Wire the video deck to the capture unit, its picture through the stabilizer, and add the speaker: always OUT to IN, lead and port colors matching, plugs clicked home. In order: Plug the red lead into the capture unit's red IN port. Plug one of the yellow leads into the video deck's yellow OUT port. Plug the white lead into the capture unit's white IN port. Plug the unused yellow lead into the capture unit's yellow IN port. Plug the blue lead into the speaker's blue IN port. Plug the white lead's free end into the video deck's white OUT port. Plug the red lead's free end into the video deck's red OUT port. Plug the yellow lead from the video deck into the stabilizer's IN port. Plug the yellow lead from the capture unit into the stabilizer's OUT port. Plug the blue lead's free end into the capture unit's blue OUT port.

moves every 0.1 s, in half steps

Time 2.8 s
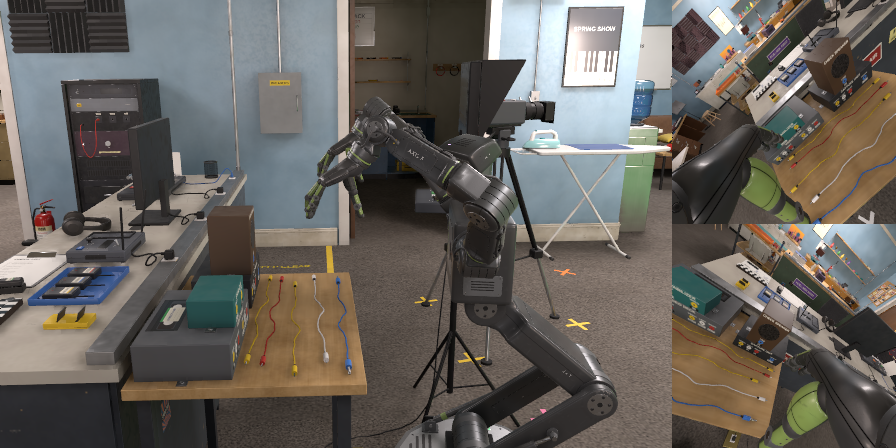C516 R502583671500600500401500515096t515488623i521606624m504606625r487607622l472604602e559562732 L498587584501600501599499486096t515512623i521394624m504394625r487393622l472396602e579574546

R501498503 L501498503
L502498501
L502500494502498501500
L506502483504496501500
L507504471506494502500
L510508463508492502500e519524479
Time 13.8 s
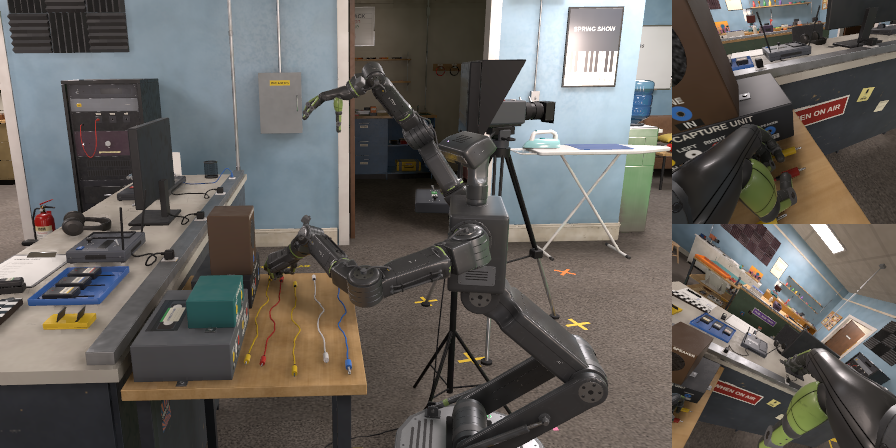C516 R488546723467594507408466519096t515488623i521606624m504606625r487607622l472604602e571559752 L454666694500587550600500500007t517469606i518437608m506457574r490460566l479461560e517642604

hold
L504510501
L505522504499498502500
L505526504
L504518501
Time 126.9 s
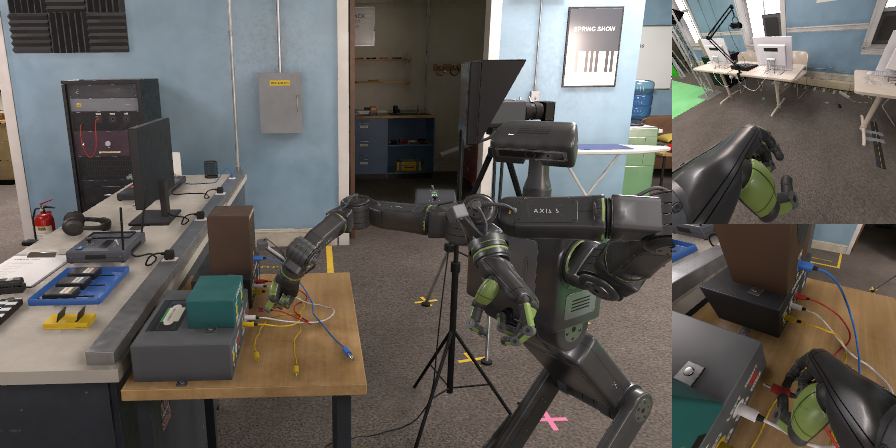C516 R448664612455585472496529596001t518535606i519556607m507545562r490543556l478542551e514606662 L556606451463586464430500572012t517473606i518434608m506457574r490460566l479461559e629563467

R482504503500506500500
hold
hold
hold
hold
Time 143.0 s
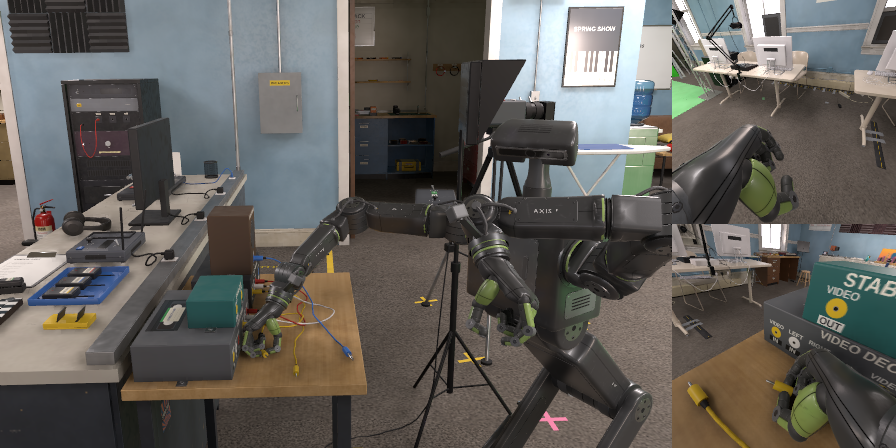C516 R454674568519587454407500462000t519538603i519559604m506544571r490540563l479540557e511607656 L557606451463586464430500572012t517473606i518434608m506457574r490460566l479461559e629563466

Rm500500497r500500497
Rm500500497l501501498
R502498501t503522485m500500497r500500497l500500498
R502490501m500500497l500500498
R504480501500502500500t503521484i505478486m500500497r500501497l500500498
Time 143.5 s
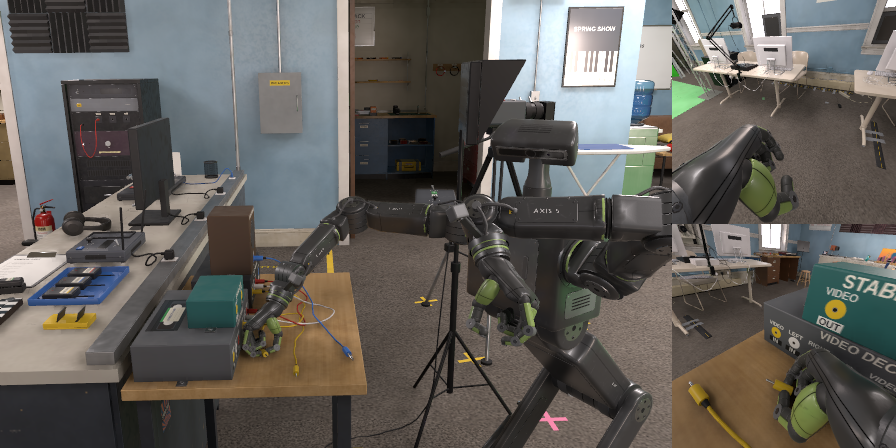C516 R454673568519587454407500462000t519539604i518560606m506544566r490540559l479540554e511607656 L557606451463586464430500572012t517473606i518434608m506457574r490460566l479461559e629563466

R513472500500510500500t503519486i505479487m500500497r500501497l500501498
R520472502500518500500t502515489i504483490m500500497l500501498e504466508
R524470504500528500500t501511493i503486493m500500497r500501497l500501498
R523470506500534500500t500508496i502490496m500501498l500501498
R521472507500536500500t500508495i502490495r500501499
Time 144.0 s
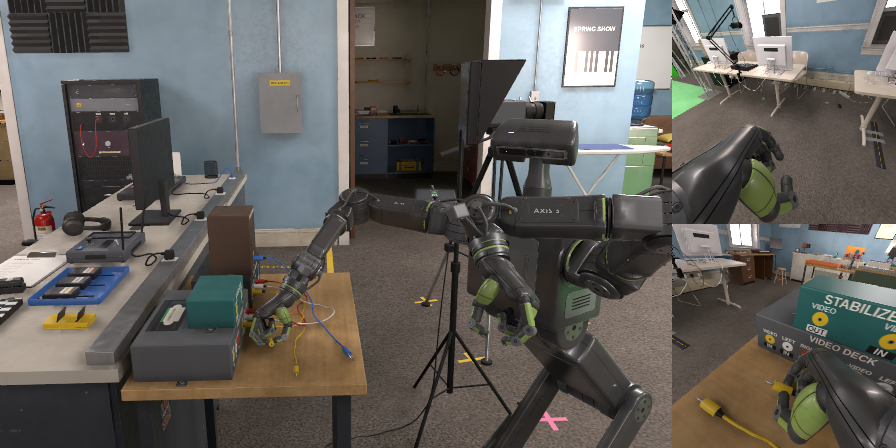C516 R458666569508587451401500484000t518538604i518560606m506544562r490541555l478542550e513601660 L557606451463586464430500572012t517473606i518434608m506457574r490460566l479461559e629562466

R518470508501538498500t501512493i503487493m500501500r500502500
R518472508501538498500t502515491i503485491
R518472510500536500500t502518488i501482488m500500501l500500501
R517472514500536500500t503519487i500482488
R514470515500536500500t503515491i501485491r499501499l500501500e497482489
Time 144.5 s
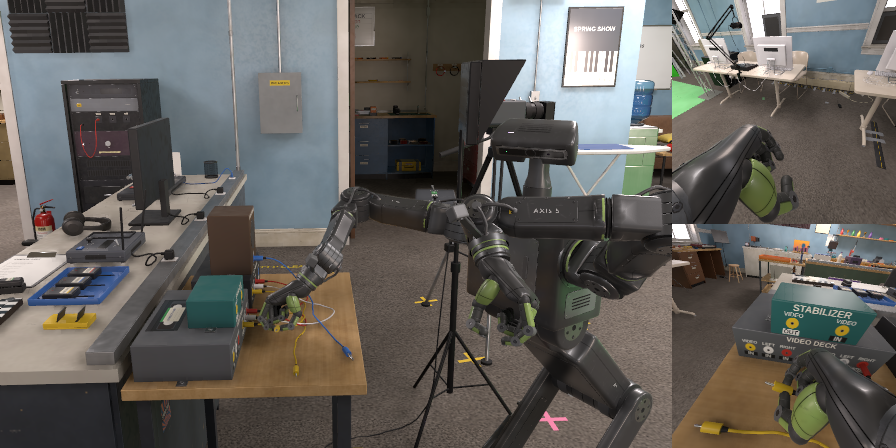C516 R462659572491587452402500519000t517538604i519559606m506545562r490543556l478542551e514600662 L557606451463586464430500572012t517473606i518434608m506457574r490460566l479461559e629563466

R513472517502536501500e496480486
R513474517503536499500t504518489i503483489l501500500
R511474518501536498500t504520486i502481487r500500501
R508476521501536498500t504523484i503479485
R508476521501536498500t503521486i504481487
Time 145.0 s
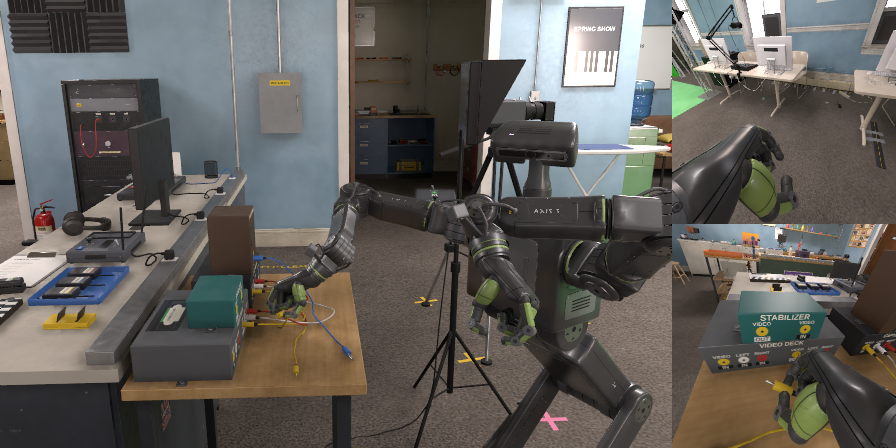C516 R464652577476588458414501551000t518538604i519559606m506545562r490544556l478542551e513596658 L557606451463586464430500572012t517473606i518434608m506457574r490460566l479461559e629563467

R505476523502536501500t503518488i503483489r500500499
R500478525502536501500t503514491i503486492m500501498l500500499
R498480525501536498500t502510495i501490495r500501498
R496482526501536498500t502508496i502492496m500500499r500500499
R492484525502536501500t501509495m500500501
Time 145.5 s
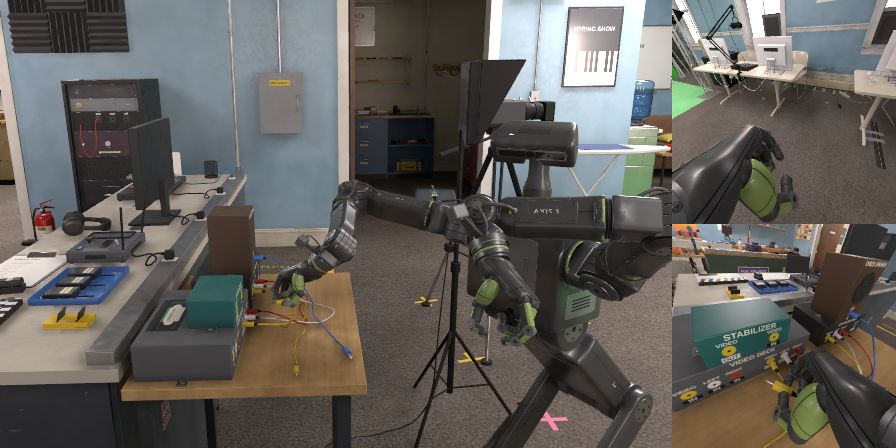C516 R463647584464588469437501577000t519538605i519559606m506545561r490544555l478542550e511594653 L557606451463586464430500572012t517473606i518434608m506457574r490460566l479461559e629563467

R488486523502536501500
R486488523501536498500t501512494i502488494r500500501l500500501
R482490522501536498500
R479492520502536501500
R477494518502536501500
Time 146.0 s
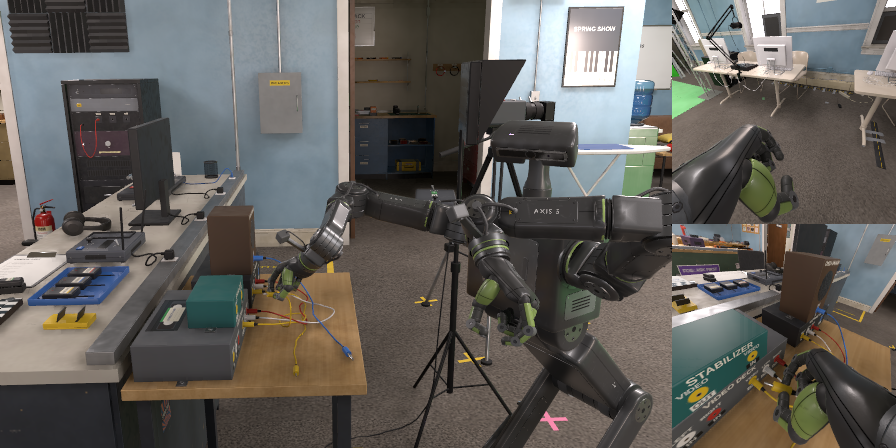C516 R457645591456588484467500594000t518538605i521559607m506546562r490543556l477542551e509593646 L557606451463586464430500572012t517473606i518434608m506457574r490460566l479461559e629563467

R474496515500536500500
R472500510500536500500e491498455
R470502507500534500500e493488449
R473500504502526501500e496488454
R478500503500518500500e497496465
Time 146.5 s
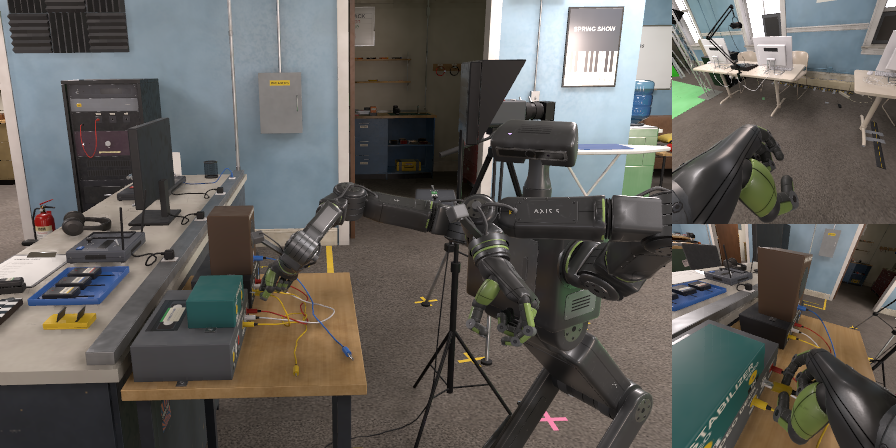C516 R449645593453588498496499600000t518538605i521559607m506546562r490543556l477542551e507592635 L557606451463586464430500572012t517473606i518434608m506457574r490460566l479461559e629563467

R487500502500508500500
R495498503
hold
hold
Rt503512494m500499501l501500500
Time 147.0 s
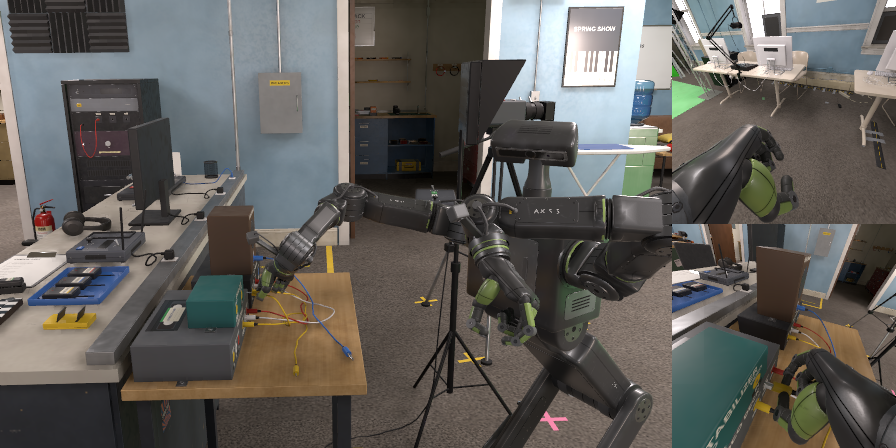C516 R448645593453588499498500600000t518538605i521559607m506546562r490543556l478542551e507592633 L557606451463586464430500572012t517473606i518434608m506457574r490460566l479461559e629563467

hold
R500498500500502500500
R497500501499506496500
R494504500500510494500
R492506499500510494500
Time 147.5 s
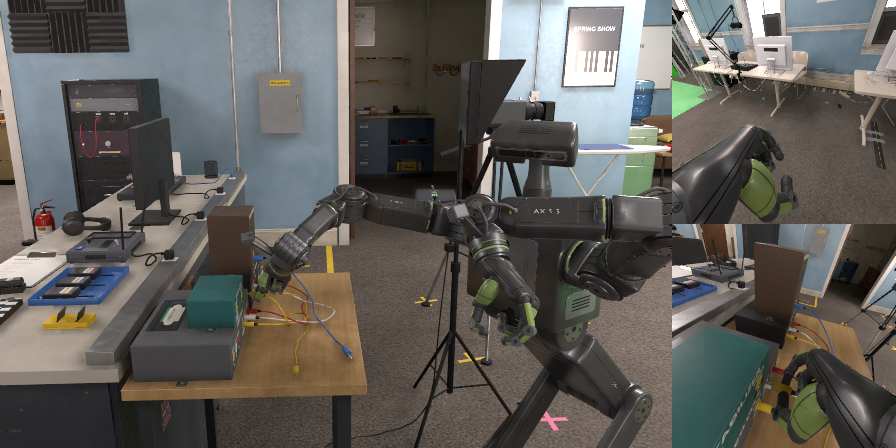C516 R447646593456590502503500600000t519538605i521559607m506545563r490543556l478542551e507592630 L557606451463586464430500572012t517473606i518434608m506457574r490460566l479461559e629563467

R494504500500510494500
R496500501501506496500
R497498501
R496498501
R496498501
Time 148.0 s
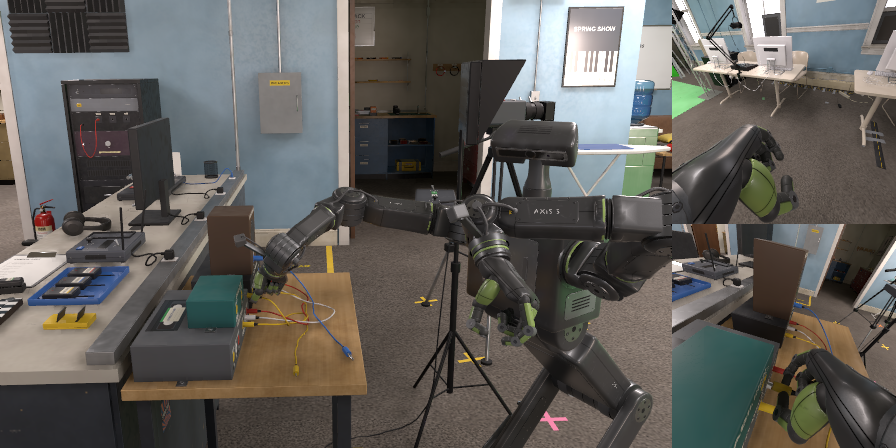C516 R445647593459591503506499600000t519538605i521559607m506545563r490543556l478542551e506593627 L557606451463586464430500572012t517473606i518434608m506457574r490460566l479461559e629563467

R496494501
R496490499
R496490499
R498492499t504514493i500486492
R498494499t504517490i501483490
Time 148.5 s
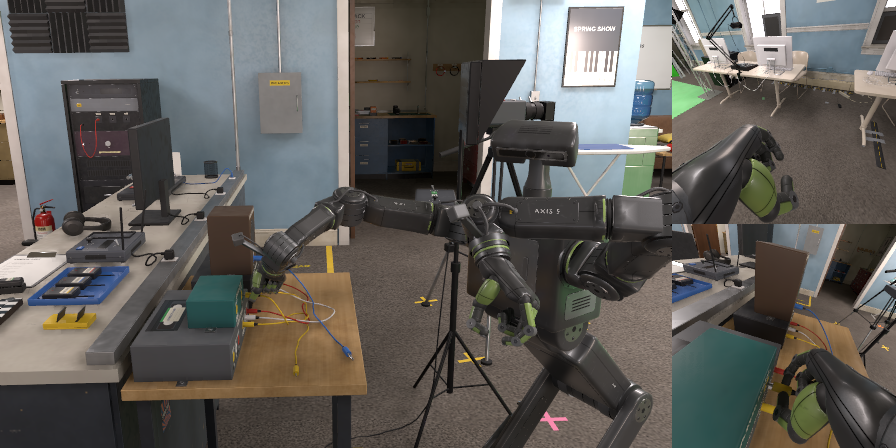C516 R444646593459591504506499600000t519538605i521559607m506545563r490543556l478542551e506593626 L557606451463586464430500572012t517473606i518434608m506457574r490460566l479461559e629563467

Rt505520487i502481487
Rt505522485i503479486
Rt505525482i505478484
Rt505526481i506477483
hold
hold
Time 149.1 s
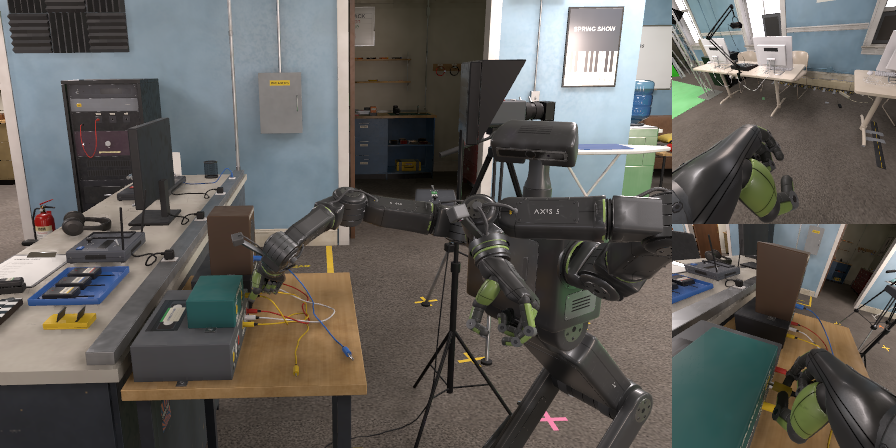C516 R444646592459591503506499600000t519538605i518559607m506545563r490543556l478542551e506593625 L557606451463586464430500572012t517473606i518434608m506457574r490460566l479461559e629563467

R500494506
R499494508499500502500
R499494508499500504500
R498494508500502506500
R492494506500502513500
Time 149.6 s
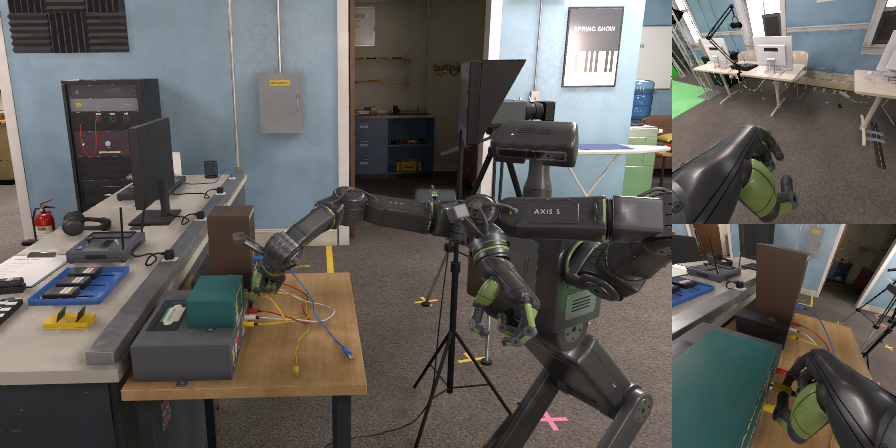C516 R443645593456590503505499600000t519538606i518558607m506545563r490543556l478542551e506593626 L557606451463586464430500572012t517473606i518434608m506457574r490460566l479461559e629563467

R489496503499502516500
R486494504498502514500
R482494503499500510500
R480494504
R482496505
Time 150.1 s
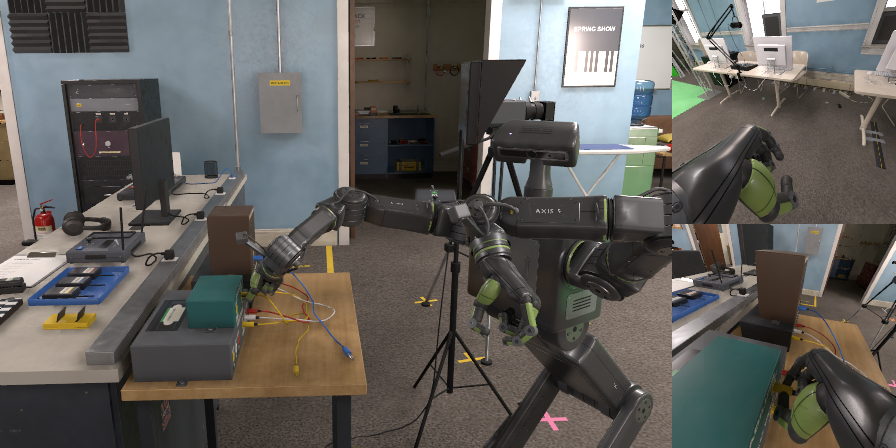C516 R441645593449586503505500600000t518538605i518559607m506545563r490543556l478542551e506593626 L557606451463586464430500572012t517473606i518434608m506457574r490460566l479461559e629563467

R484496503
Rt504525480i506476482
hold
hold
hold
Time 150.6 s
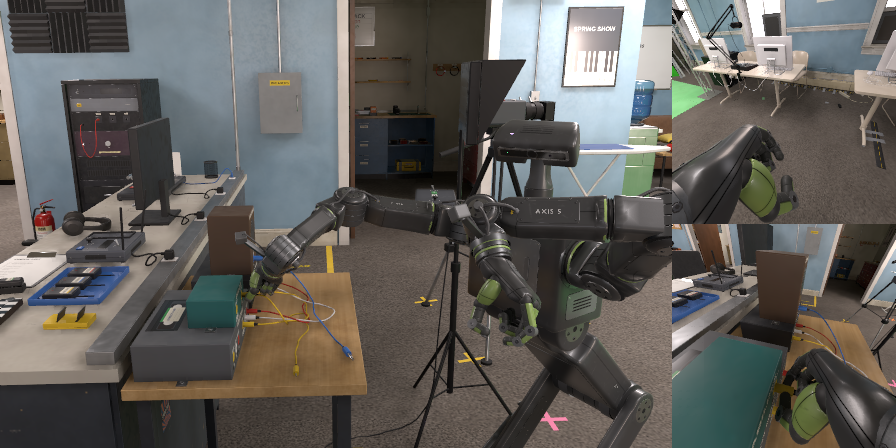C516 R440645593449586503506500600000t516539605i518559607m506545563r490543556l478542551e506593626 L557606451463586464430500572012t517473606i518434608m506457574r490460566l479461559e629563467

R494496504
R503496505
R504498506
R505496504
R505496504
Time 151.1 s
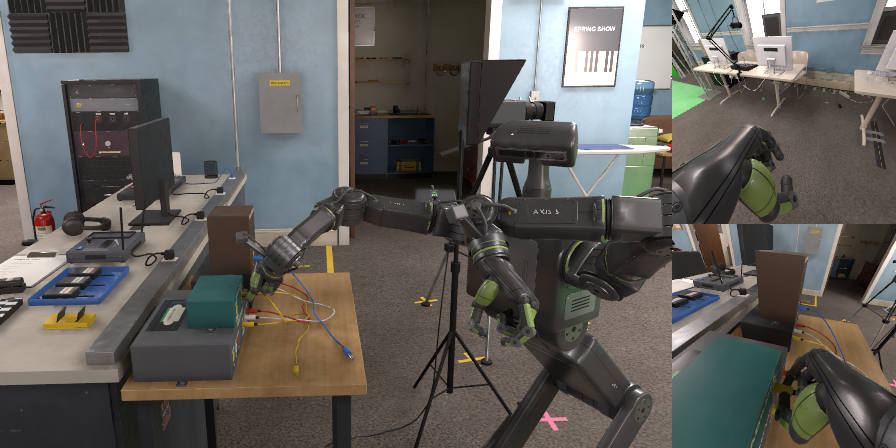C516 R441645593449586503505500600000t517538605i518559607m506545563r490543556l478542551e506593627 L556606451463586464430500572012t517473606i518434608m506457574r490460566l479461559e629563467

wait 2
Rt503514491i503486492
Rt499500500i500499500
Rt500498500i500502500
Rt500496500i500504500
Rt500492500i499507500m500499503r500499502l500499501
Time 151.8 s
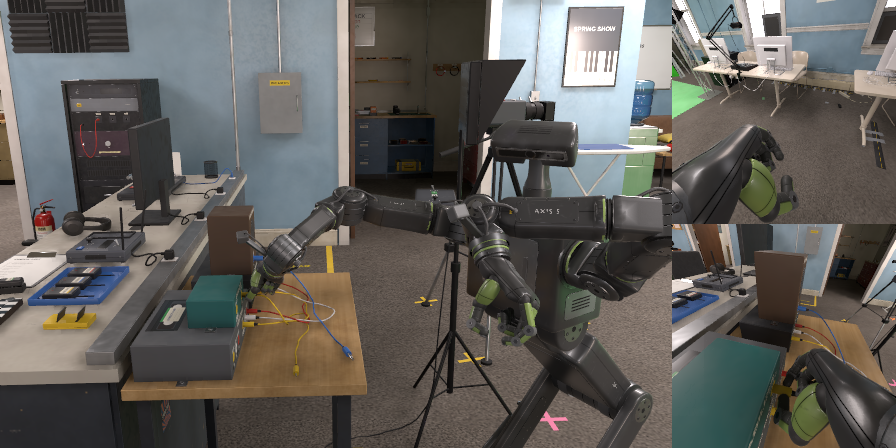C516 R441645593449586503506500600003t517535606i518561607m506545563r490543556l478542551e506593627 L557606451463586464430500572012t517473606i518434608m506457574r490460566l479461559e629563467

Rt500491500i499506500m500499507r500496504l501497503
Rt501495500i500502500m500498507r500499505l500498504
Rm500500506r500499503l500500505
R504492501i500499500m500500505r500501504l501499505
R506480500l501499504
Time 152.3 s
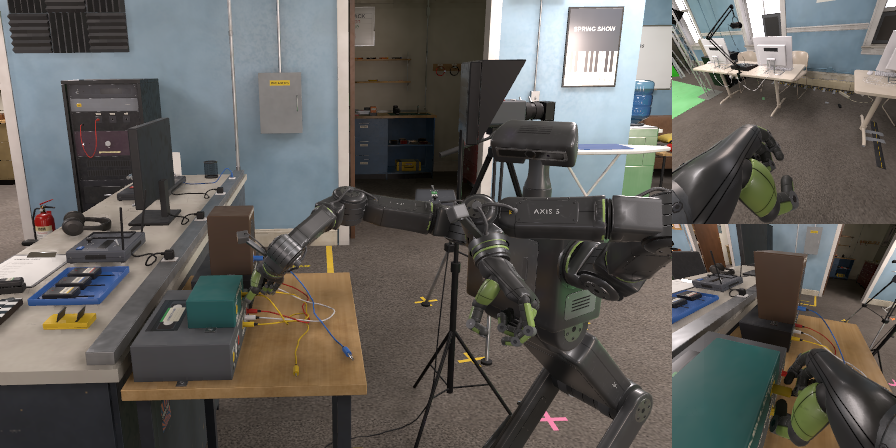C516 R441644593448586503506500600012t517527606i518566608m506543572r490541562l478540557e506593628 L557606451463586464430500572012t517473606i518434608m506457574r490460566l479461559e629563467

R519472500500498500500r500500503
R539474498500492500500l500500501
R551480493500482500500r500500502l500500501e509468530
R550484489500472500500r500499501e512464535
R547490484500466500500r500499501
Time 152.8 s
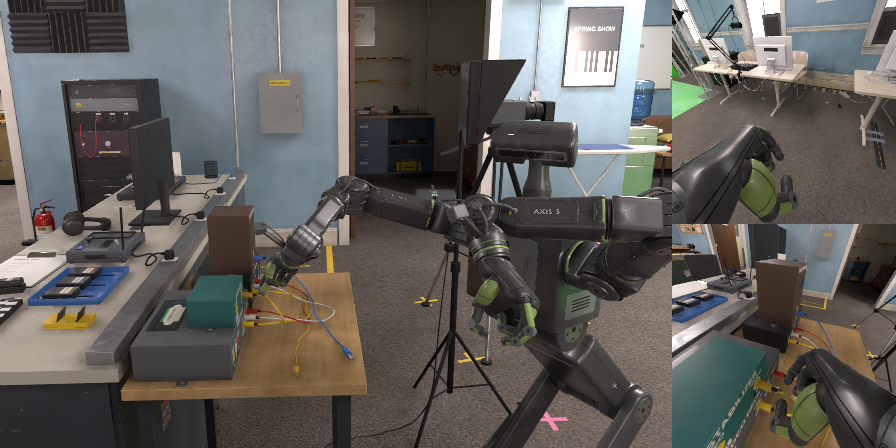C516 R451639591448585496493500600012t518527606i517566608m506543574r490541565l479539560e508586634 L557606451463586464430500572012t517473606i518434608m506457574r490460566l479461559e629563467

R543496476501464498500
R538500473501462498500
R536502467500462500500
R535504465500462500500
R531508464500462500500
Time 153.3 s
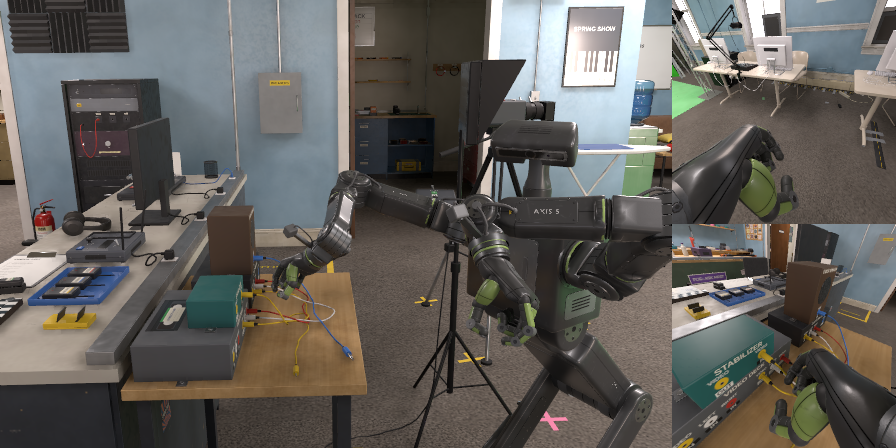C516 R460639583452586480462500592012t518527606i517566608m506543574r490540566l479539560e510584641 L557606451463586464430500572012t517473606i518434608m506457574r490460566l479461559e629563467

R527512462500464500500
R524514459501462498500
R521516461501462498500
R519516462500464500500
R517520461500462500500
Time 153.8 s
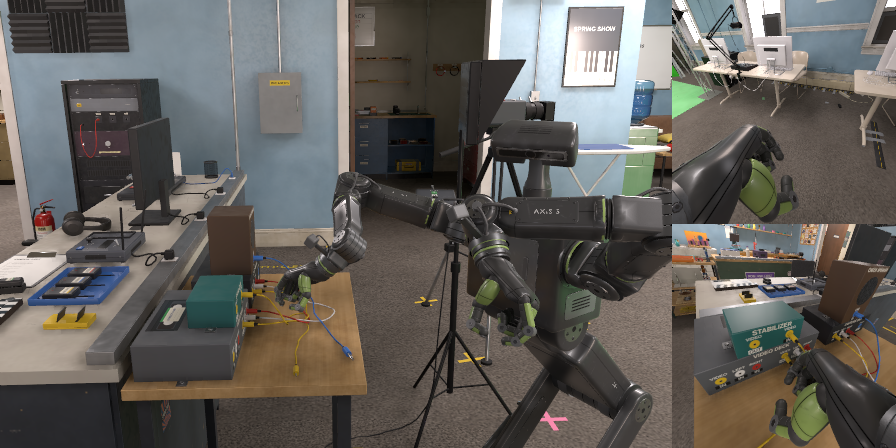C516 R467644570464586465429500571012t518527606i517566608m506543574r490540566l479539560e510586643 L557606451463586464430500572012t517473606i518434608m506457574r490460566l479461559e629563467

R517522461500462500500
R514522463498462499500
R512524462498462499500
R512526464500464500500
R510528463500462500500
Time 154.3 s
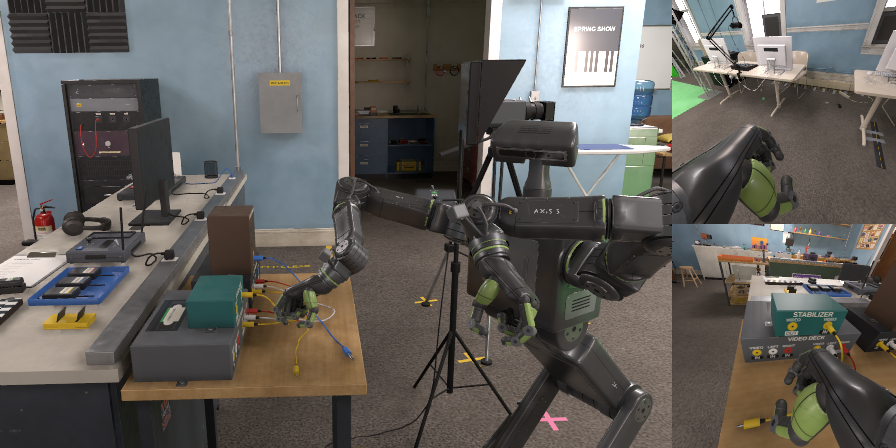C516 R471650560478586455411500545012t518527606i517566608m506543574r490540566l479539560e509590644 L557606451463586464430500572012t517473606i518434608m506457574r490460566l479461559e629563467

R507530465500462500500
R506534468500462500500
R505536472497464501500
R506538475498464499500
R504540480500468500500
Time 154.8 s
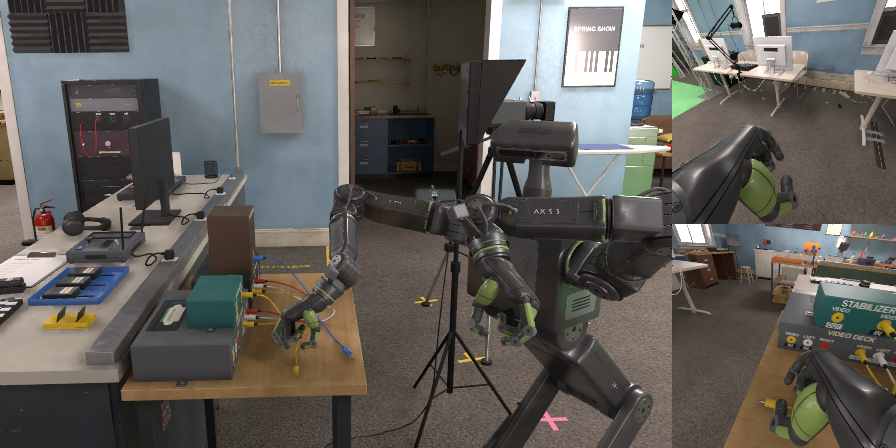C516 R473661550497587450400500507012t518527606i517566608m506543574r490540566l479539560e508596644 L557606451463586464430500572012t517473606i518434608m506457574r490460566l479461559e629563467

R502538488500476500500
R502530494500486500500
R503514499
R502504501
hold
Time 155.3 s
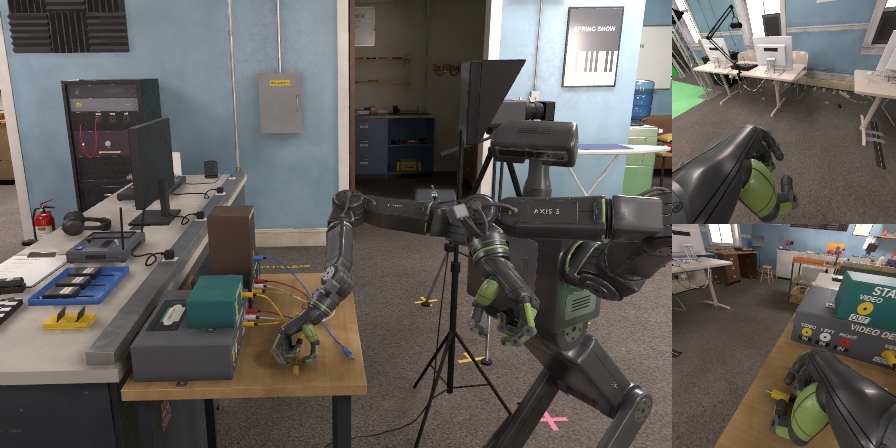C516 R474668548503587450400500495012t518527606i517566608m506543574r490540566l479539560e507599644 L557606451463586464430500572012t517473606i518434608m506457574r490460566l479461559e629563467

hold
hold
R503506503
R503514503
R503518503
R502516501499500502500
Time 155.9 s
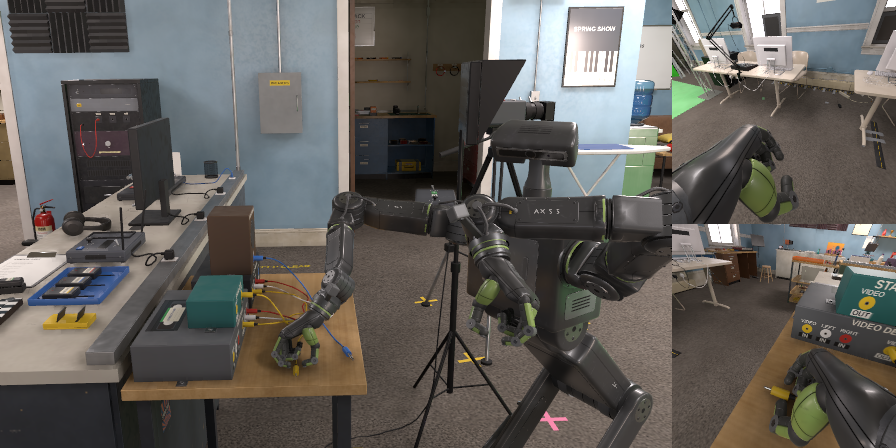C516 R474671548503587450400500495012t518527606i517566608m506543574r490540566l479539560e507601644 L557606451463586464430500572012t517473606i518434608m506457574r490460566l479461559e629563467

R502514501
R502512501
hold
hold
Rm500501501
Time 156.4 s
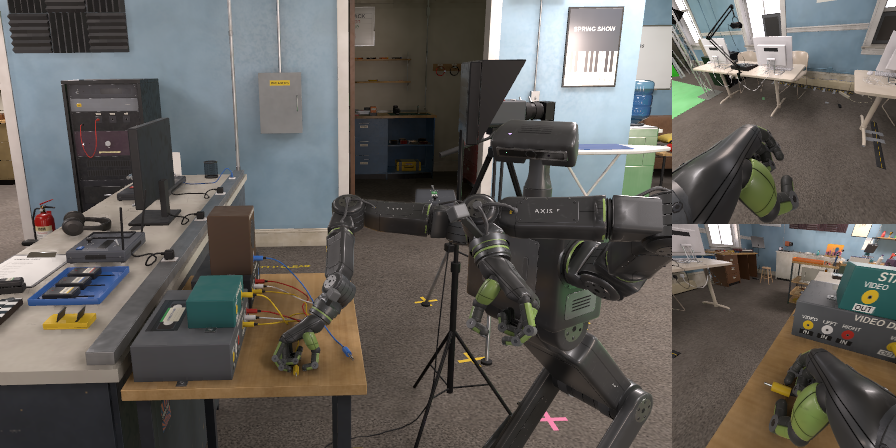C516 R474673548502587450400499495012t518528606i518566607m506543574r490540566l479539560e507603644 L557606451463586464430500572012t517473606i518434608m506457574r490460566l479461559e629563467

Rt500500501
Rt499501501
Ri500501501
Rt499500501
hold
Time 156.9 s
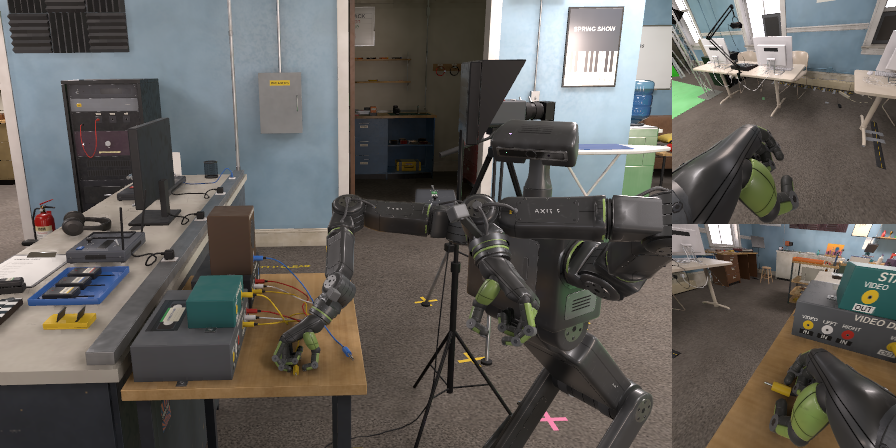C516 R474673548502586450400499495012t518528606i518566608m506544574r490540566l479539560e507603644 L557606451463586464430500572012t517473606i518434608m506457574r490460566l479461559e629563467

Rt499505500i500495500
Rt500505500
Ri501495500
Ri501495500
Ri501495500
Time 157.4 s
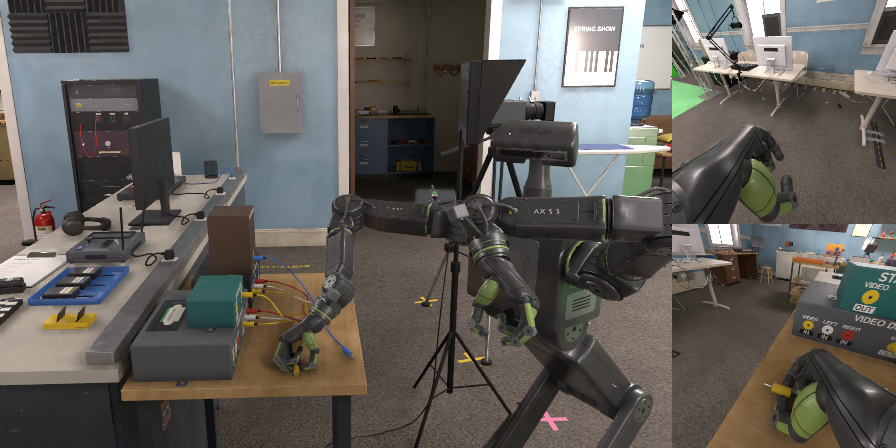C516 R474673548502587450400499495004t518533606i518560608m506544574r490540566l479539560e507603643 L557606451463586464430500572012t517473606i518434608m506457574r490460566l479461559e629563467

Rt499502500i500495500
Rt500499500i500499500
Rt501510495i502490494m500500498r500500499l500500499
R501504503t502520487i504481486m500500497r500500497l501500497
Rt503528482i505475480m500500497
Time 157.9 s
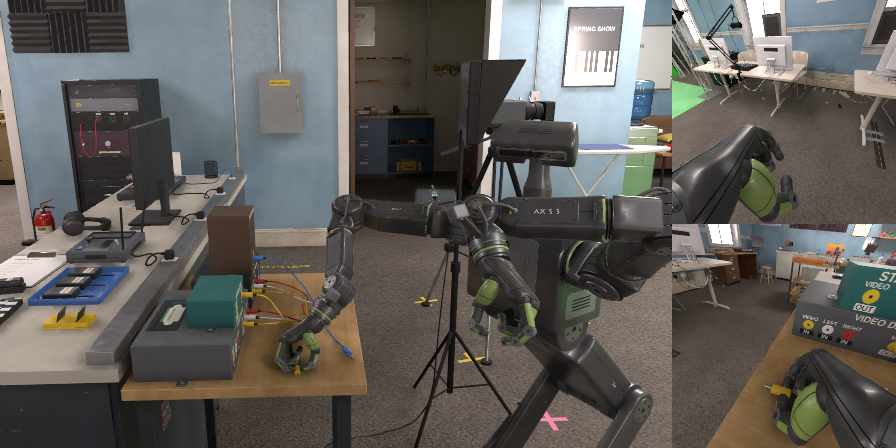C516 R474674548502587450400499495001t518534605i519556607m506544573r490540564l479539558e507603643 L557606451463586464430500572012t517473606i518434608m506457574r490460566l479461559e629563467

R501500503t503527482m500500497r500500497l501501497
R501494503i506475480m500500497r500500497e500492500
R501484503500502500500t504526481m500500497r500500497l500500498e501486498
R501472503498510499500t503525482i506476481m500500497r500500497l500500498
R503464505501520498500t503521486i505478485m500500497l500500498
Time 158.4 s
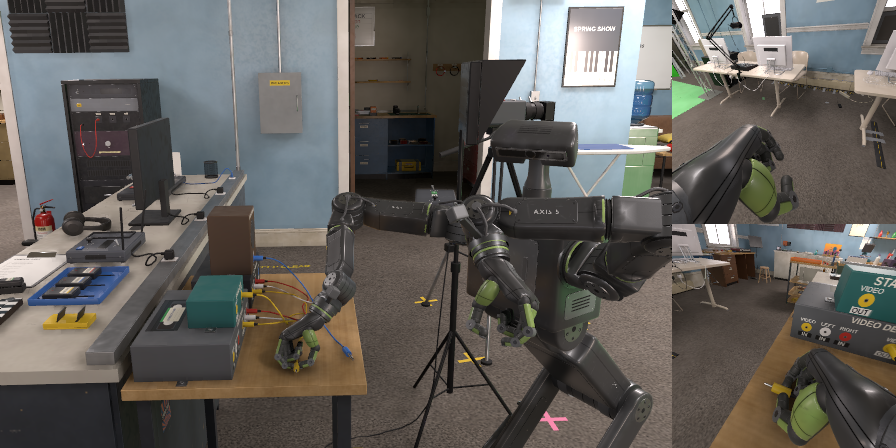C516 R474671549501586450400500498000t518536606i519557607m507544568r490540560l479540554e507601643 L557606451463586464430500572012t517473606i518434608m506457574r490460566l479461559e629563467

R500458506501528498500t502517489i504482488m500500497r500501497l500501498
R500460506500534500500t501513493i503486492m500500497l500501498
R497462510500538500500t501512493i503487492m500500497r499501498l500501498
R496462513503538499500t501514492i503486491
R495464515503538499500t501512493i503487492m500501498r500501499l500501499
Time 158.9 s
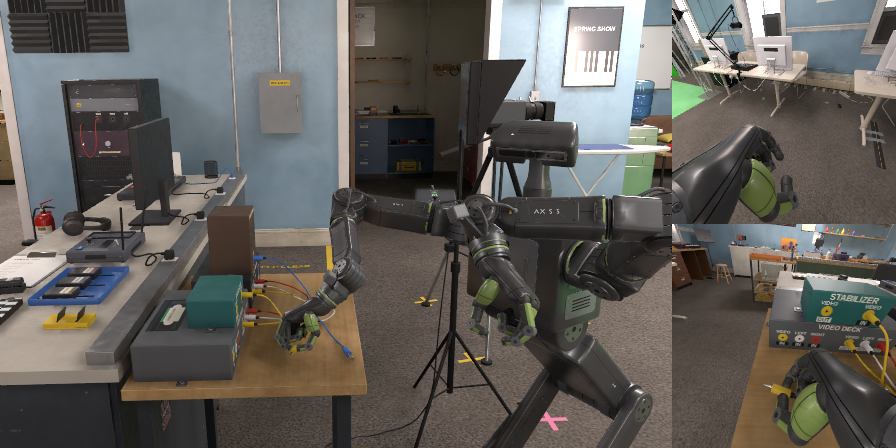C516 R473662551487587452404501526000t518535606i519557608m507544563r490541557l478541551e507596639 L557606451463586464430500572012t517473606i518434608m506457574r490460566l479461559e629563467

R494466517503538499500t501515491i503485490m500501499r500502499e499480470
R491468520501538498500e500478473
R489468522500538500500t501513493i503487492
R486470523500538500500
R484474522503538499500
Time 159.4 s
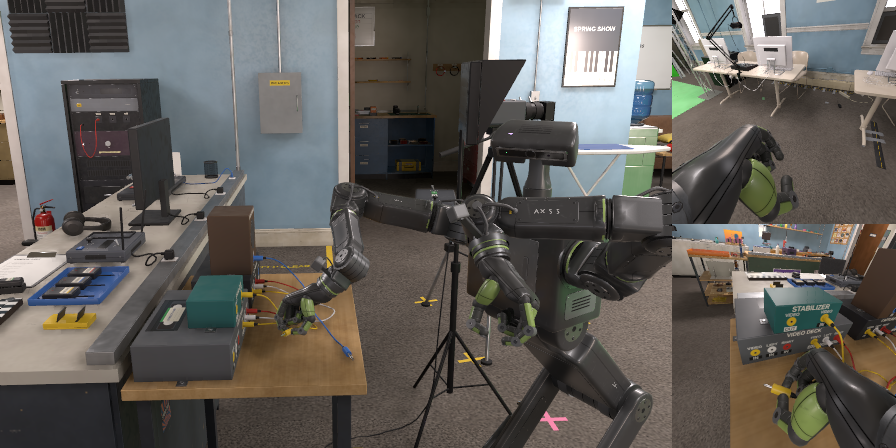C516 R469652557471587461421501562001t518535606i519556608m507545562r490543556l478542551e507591633 L557606451463586464430500572012t517473606i518434608m506457574r490460566l479461559e629563467

R484476524503536499500
R481476525500538500500
R479480525500538500500
R479482525503538499500
R477486524503538499500
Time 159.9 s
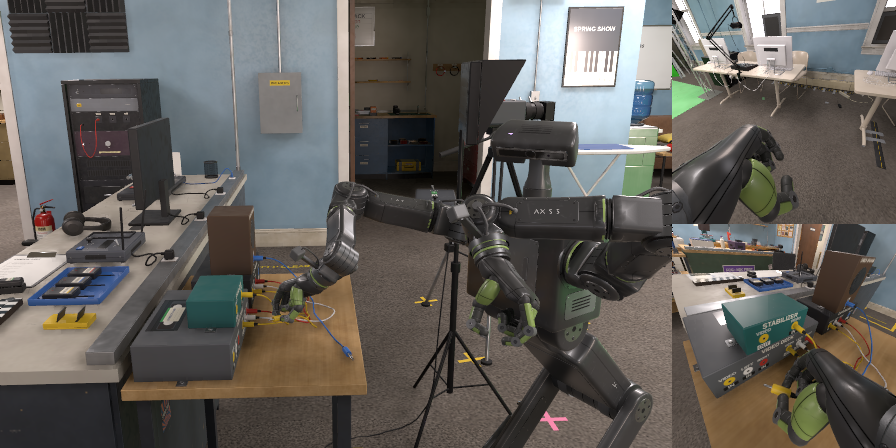C516 R463647564460588475448501585001t518535606i519556608m507545562r490543556l478542551e507590627 L557606451463586464430500572012t517473606i518434608m506457574r490460566l479461559e629563467

R474488523500538500500
R470490522500538500500
R469492519501536498500
R468496515501536498500
R467500512502536501500
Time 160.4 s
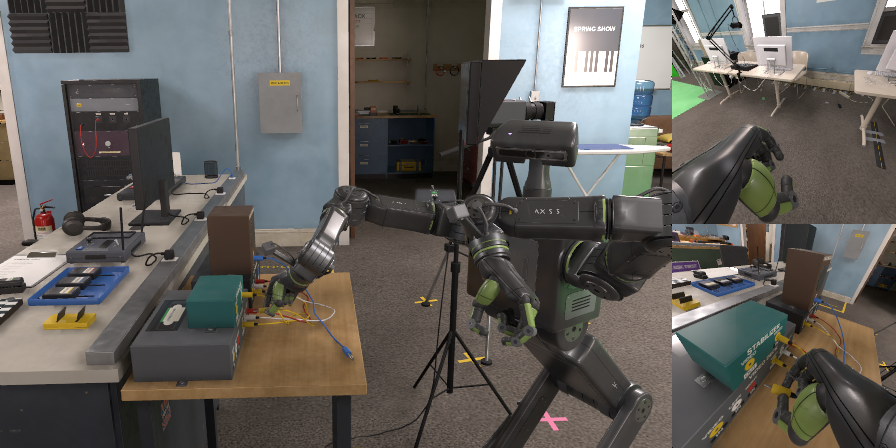C516 R454645569455589490481501598001t518535606i519556608m507545562r490543556l478542551e507591618 L557606451463586464430500572012t517473606i518434608m506457574r490460566l479461559e629563467

R468500508502530501500
R473502506500520500500
R482500503500510500500
R493498502
hold
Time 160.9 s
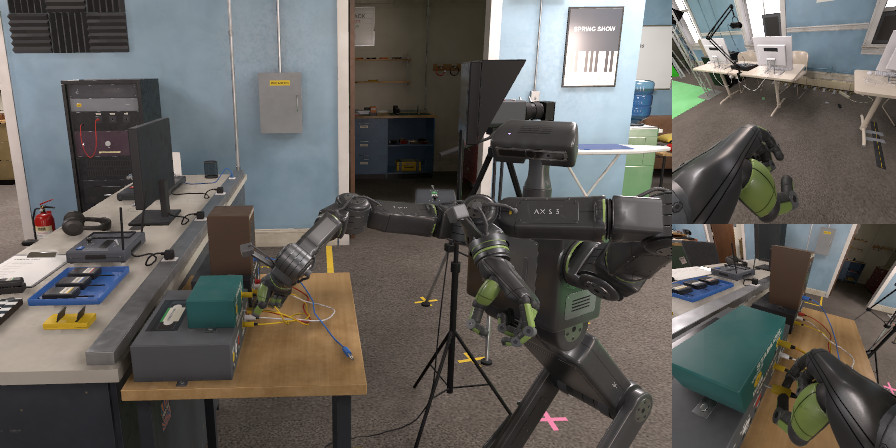C516 R448646570454589499498500600001t518535606i519556608m507545562r490543556l478542551e508594610 L557606451463586464430500572012t517473606i518434608m506457574r490460566l479461559e629563467

hold
hold
R494496504499502497500
R489494507500502494500
R490494505499502496500
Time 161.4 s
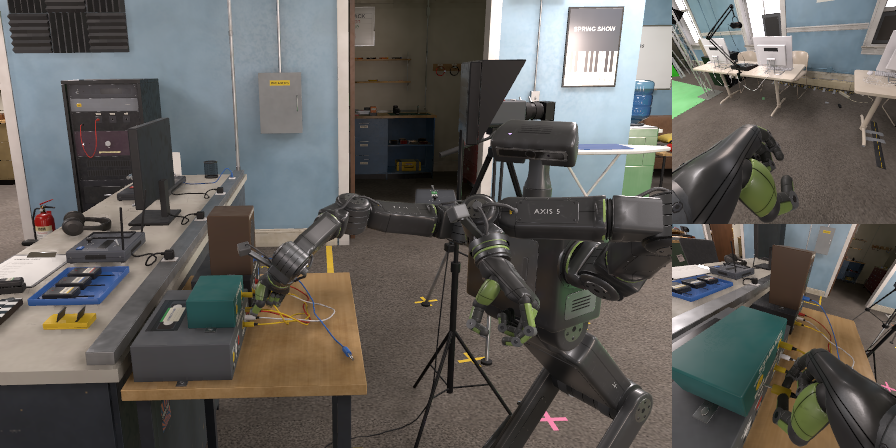C516 R447645571456590499498500600001t518535606i519556608m507545562r490543556l478542551e508594610 L557606451463586464430500572012t517473606i518434608m506457574r490460566l479461559e629563466

R494496504
R495498503500500500500
R495498503
R496498501
R496498501
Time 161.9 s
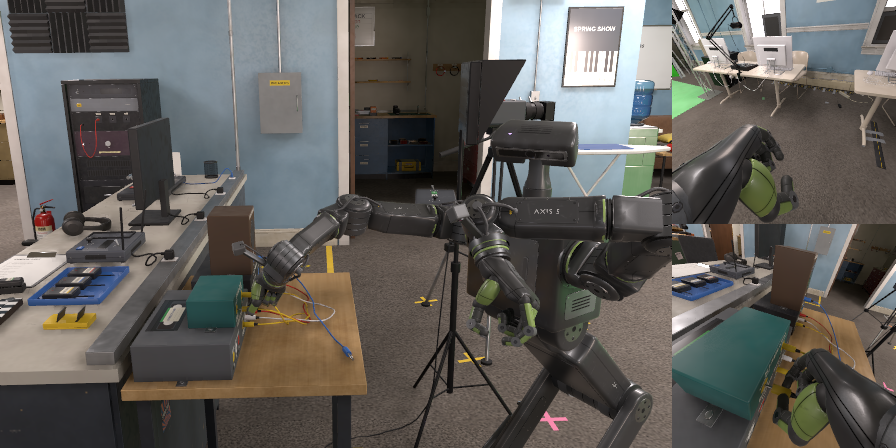C516 R445645571457590499499500600001t518535606i519556608m507545562r490543556l478542551e508594608 L557606451463586464430500572012t517473606i518434608m506457574r490460566l479461559e629563467

R496498501
Rt502514492i503486492
R497498501t503517490i504483490
Rt503520487i504481487
R497498501t504522485i505479484
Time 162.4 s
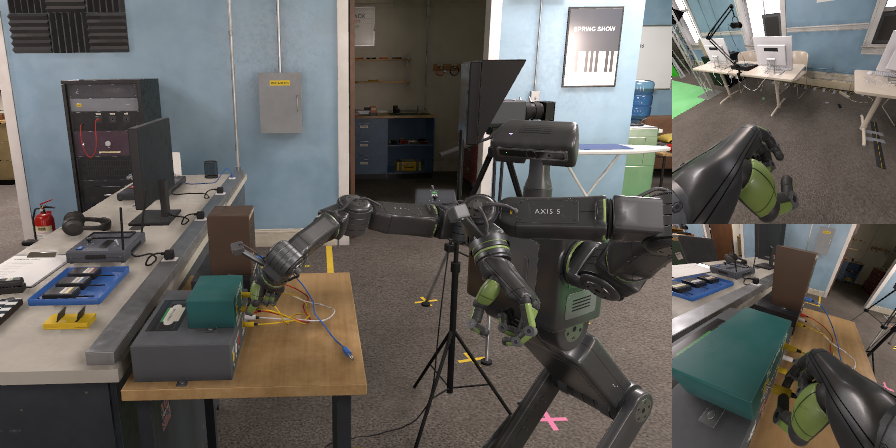C516 R444645571456590499499500600001t517535606i519556608m507545562r490543556l478542551e508594607 L557606451463586464430500572012t517473606i518434608m506457574r490460566l479461559e629563467

Rt504524483i506477482
Rt504527480i506475479
hold
hold
R493498502499500508500
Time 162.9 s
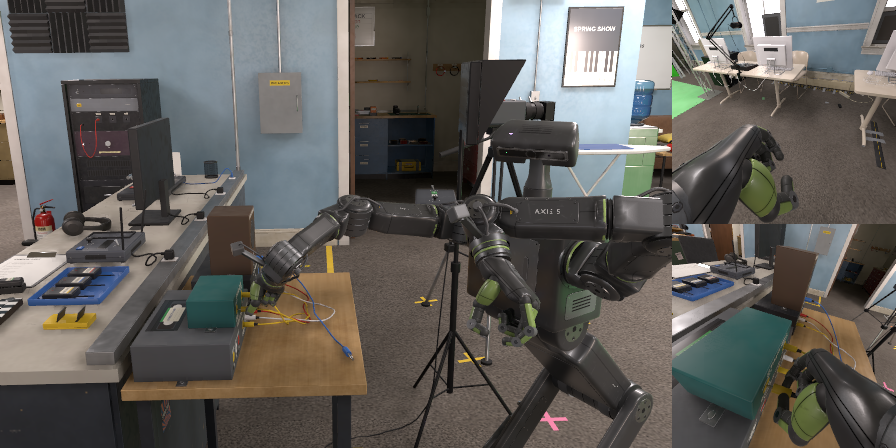C516 R444645571456590499499500600000t517536606i518557608m507545562r490543556l478542551e508595607 L557606451463586464430500572012t517473606i518434608m506457574r490460566l479461559e629563467

R485496499499500516500
R484496499499500515500
R484496499499500508500
R479494500
R477494499t506525482
